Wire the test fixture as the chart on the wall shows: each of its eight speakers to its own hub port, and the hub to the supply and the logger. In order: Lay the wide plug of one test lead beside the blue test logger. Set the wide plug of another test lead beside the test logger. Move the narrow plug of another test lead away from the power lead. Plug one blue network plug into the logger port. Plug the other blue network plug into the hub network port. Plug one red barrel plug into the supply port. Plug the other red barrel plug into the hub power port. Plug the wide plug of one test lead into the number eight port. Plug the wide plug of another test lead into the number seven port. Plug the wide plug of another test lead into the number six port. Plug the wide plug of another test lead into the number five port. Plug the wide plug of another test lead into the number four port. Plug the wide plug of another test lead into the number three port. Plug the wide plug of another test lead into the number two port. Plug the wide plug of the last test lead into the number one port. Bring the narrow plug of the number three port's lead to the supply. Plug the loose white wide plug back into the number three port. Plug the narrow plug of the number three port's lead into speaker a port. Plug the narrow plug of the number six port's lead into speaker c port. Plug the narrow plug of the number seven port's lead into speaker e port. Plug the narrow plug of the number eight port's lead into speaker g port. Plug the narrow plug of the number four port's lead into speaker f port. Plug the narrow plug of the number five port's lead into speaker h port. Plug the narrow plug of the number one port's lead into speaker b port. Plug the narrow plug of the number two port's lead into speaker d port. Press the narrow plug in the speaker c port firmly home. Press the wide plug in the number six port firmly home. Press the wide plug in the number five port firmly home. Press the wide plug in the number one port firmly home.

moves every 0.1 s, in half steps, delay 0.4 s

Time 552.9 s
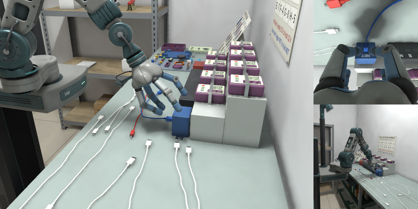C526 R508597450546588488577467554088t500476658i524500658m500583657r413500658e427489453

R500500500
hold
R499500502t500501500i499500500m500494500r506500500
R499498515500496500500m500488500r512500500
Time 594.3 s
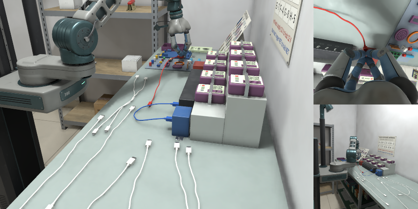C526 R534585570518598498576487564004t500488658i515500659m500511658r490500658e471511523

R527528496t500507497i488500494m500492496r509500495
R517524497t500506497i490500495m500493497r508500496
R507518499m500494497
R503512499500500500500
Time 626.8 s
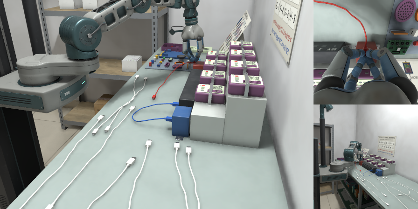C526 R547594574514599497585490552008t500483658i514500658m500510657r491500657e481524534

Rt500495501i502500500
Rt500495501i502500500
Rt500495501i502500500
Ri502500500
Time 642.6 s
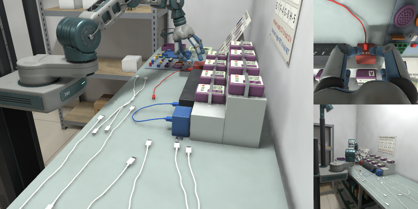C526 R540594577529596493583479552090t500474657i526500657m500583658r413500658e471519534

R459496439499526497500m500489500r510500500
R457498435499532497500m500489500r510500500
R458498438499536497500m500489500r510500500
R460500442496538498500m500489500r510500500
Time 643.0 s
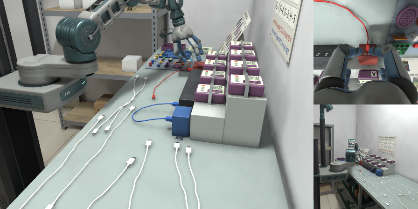C526 R538594574529595492584479550082t500477658i523500658m500578658r418500658e470518531

R461500444496540498500m500489500r510500500
R461500444496540498500m500489500r510500500
R462500442496540498500m500488500r511500500
R462500442496538498500m500488499r511500499
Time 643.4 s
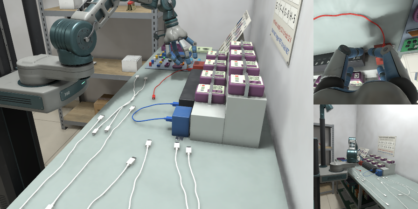C526 R528593559529594484593476527065t500478657i521500657m500563658r432500658e463511521

R461500444496538498500m500487499r512500499e484500478
R462500442496540498500m500487500r512500500e488502480
R462502442496540500500m500488500r512500500
R464500443496538500500m500488500r512500500
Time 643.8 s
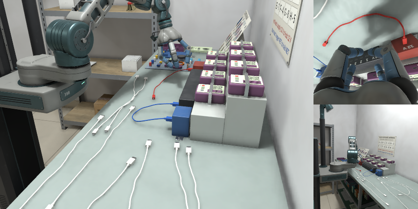C526 R521593548525594475597475503054t500478657i521500657m500551658r443500658e460509518

R462502442496538500500m500488500r512500500
R460504442496540500500m500489500r512500500
R461510440496538500500m500495500r512500500
R461520440496536500500t500501500i499500500r503500500
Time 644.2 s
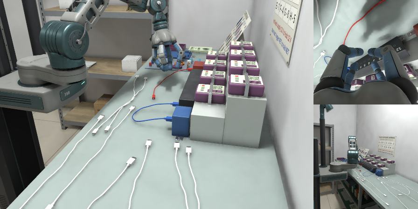C526 R512593534517593466592473473037t500478657i521500657m500534658r459500658e456508511

R461530440496534500500t500505498i493500497m500494497r504500497
R468530452497526501500t500499500i501500500m500498500r505500500
R479524467497516501500t500498501i502500501r504500501
R489514483499508502500t500498501r502500501
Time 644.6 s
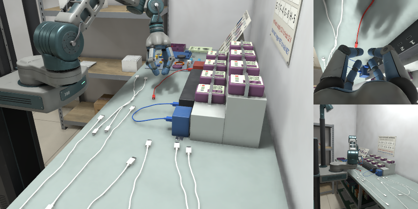C526 R504594523509592461582471451026t500479657i521500657m500523658r471500658e454507506

Rr502500500
Rr502500500
hold
hold
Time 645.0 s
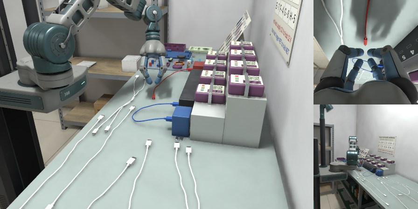C526 R497600513501590457572470437023t500479657i520500657m500521657r476500657e452509501

R502506501
R503514499501500503500
R505526498501500507500
R505532498501500507500
R504534500502500505500
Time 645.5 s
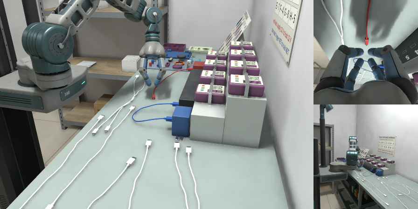C526 R497601512500590457571470436024t500479658i521500658m500522657r478500658e452509500

R503532499500502504500
R501526498e505524503
R502518501
R498510499
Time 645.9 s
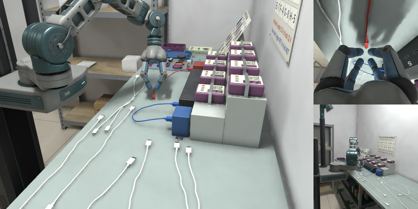C526 R498607512496590458572473436024t500479658i521500658m500522657r479500658e455514501

R500506500
hold
hold
hold
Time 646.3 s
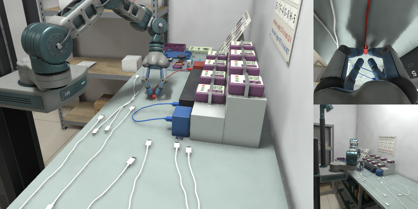C526 R498611512494590457572474435024t500479658i521500658m500522657r479500658e456517502

Rt500505500i494500500m500495500r505500500
hold
Rt500505500i494500500m500495500r505500500
Rt500506500i494500500m500495500r505500500
Rt500506500i494500500m500495500r505500500
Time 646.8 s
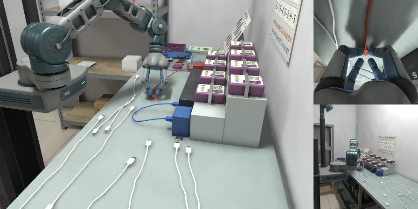C526 R498612512494590458572474435023t500479658i521500658m500521658r479500658e456517502

Rt500506500i493500499m500495500r505500500
Rt500501499i498500499m500495500r505500500
Rm500494500r506500500
Rm500494499r506500499
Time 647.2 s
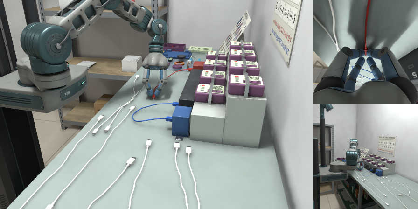C526 R498612512494590458572474435012t500485658i515500658m500516658r484500658e456517502

Rt500505498i494500497m500496497r504500497
Rt500508497i489500495m500491494r509500494
Rt500511495i485500492m500487492r513500492
Ri484500492
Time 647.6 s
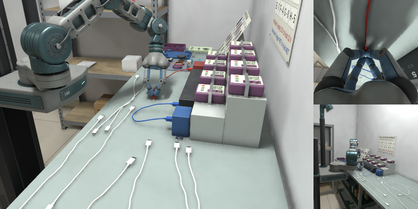C526 R498612512494590458572474435006t500486658i513500658m500511659r489500659e456517502

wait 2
R501500498
R499496497
R498486499t500510495i486500493m500490494r510500494
R499474502500498500500t500507496i490500495m500493496r507500496
R507458508502494501500t500507497i491500496m500495497r505500497
R513444514503490499500
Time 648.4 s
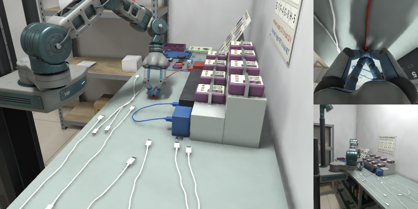C526 R498612512494590458572474435004t500486658i513500659m500510657r490500657e456517502

R524436523504482500500
R533432532504474500500i490500495m500493497r507500497
R536442539505468498500t500507497i488500494m500492496r508500496
R535458538507466499500t500508496i487500493m500491495r509500495
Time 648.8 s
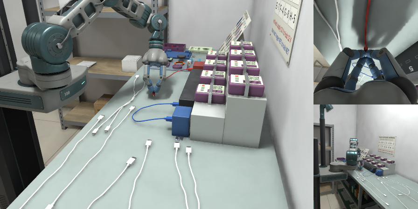C526 R499605513495591458574475437005t500487658i514500659m500510657r490500657e455512501

R531474532507464499500i486500493m500490495r510500495
R530486529507464499500i487500493m500491495r509500495
R528492528508464502500t500506497i490500495m500495497r506500497
R528492528508464502500m500494497
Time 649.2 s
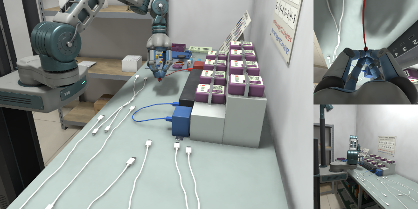C526 R505593519503592462583477450004t500487658i514500659m500510657r490500658e456506503

R529492526508464502500t500507497i488500494m500493496r508500496
R528492528508464502500t500506497i490500495m500494497r506500497
R528494528509464505500t500507497i488500494m500492496r508500496
R528494528509464505500t500508496i487500493m500491495r509500495
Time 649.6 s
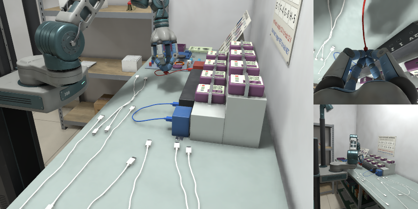C526 R512589526512595470595480475004t500487658i514500659m500510657r490500657e456503503

R529492526507464504500i486500493m500490495r510500495
R528492528507464504500i487500493m500491495r509500495
R530494529506466505500t500507496i488500494m500493496r508500496
R533494528506466505500t500506497i490500495m500494497r506500497e521516502
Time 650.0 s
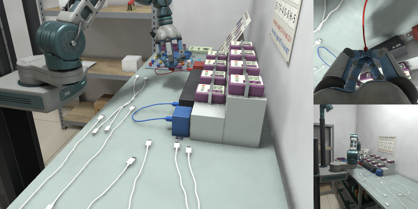C526 R518588532516596478599483497004t500487658i514500659m500510657r490500657e458503503

R536496534506464505500
R540498536506464505500
R543504535505470507500m500494497
R544512527504476505500i489500494m500493496r507500496
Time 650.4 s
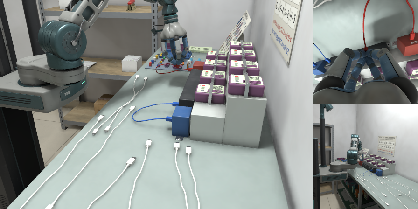C526 R525586539517598488596487525003t500488658i514500659m500510657r490500657e462505503

R540522514504484502500i490500495m500494497r506500497
R534528504502492501500i489500495m500493497r507500497
R523526498t500507497i487500494m500492496r508500496
R513522497t500505497i490500495m500494497r506500497
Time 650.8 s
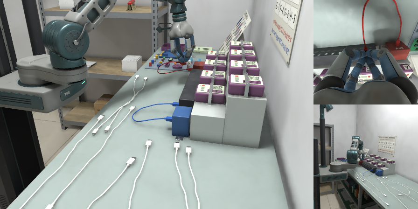C526 R532586546514599495589490545004t500488658i514500659m500510657r490500657e468508506

R505516498501500498500
R501512498t500505498
R500508500
R500506500i490500495r507500497
